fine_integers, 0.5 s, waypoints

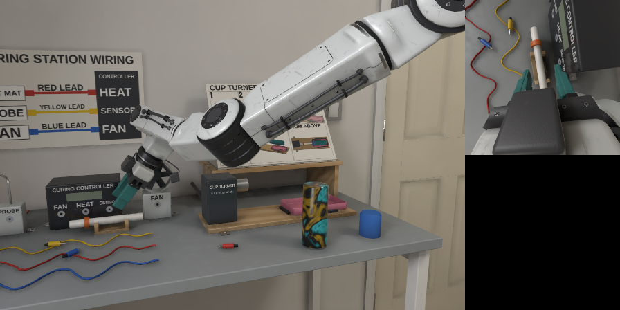R 953 345 89, 31 53 -79, 95 -19 25, 47. Base. Camera 9 525 358, 86 -48 -17, -49 -87 -1
95318,34532,8945,-20869,-18588,-9162,4745,0,0,0

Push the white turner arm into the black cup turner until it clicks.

96233,35981,3212,-20919,-18630,-9018,4745,4,-7,0
